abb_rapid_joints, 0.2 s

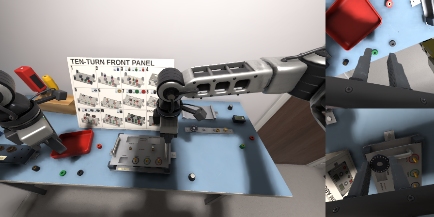R joints 89 19 -98 109 -93 83 2, 357 -18 99, 0 0 -100, -100 4 0, 33. L joints 103 84 -106 134 -91 87 9, 300 311 132, 0 0 -100, -65 -76 0, 28. Torso joints 447. Base. Head 0 46. Camera 121 0 472, 70 0 -72, 0 -100 0
T_ROB_R: MoveAbsJ [89.2,19.4,-97.6,109.3,-93.4,83.1,2.3], vmax, fine, tool0;
T_ROB_R: g_MoveTo 32.7;
T_ROB_L: MoveAbsJ [103.2,84.4,-106.3,134.1,-91.4,86.9,8.8], vmax, fine, tool0;
T_ROB_L: g_MoveTo 28.3;
Set_torso [447.4];
Set_base [0.0,0.0,0.0];
Set_head [0.1,45.7];

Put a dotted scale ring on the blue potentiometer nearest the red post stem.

T_ROB_R: MoveAbsJ [87.7,11.8,-97.8,107.1,-94.6,82.7,7.9], vmax, fine, tool0;
T_ROB_R: g_MoveTo 22.7;
Set_base [-0.1,0.0,0.0];
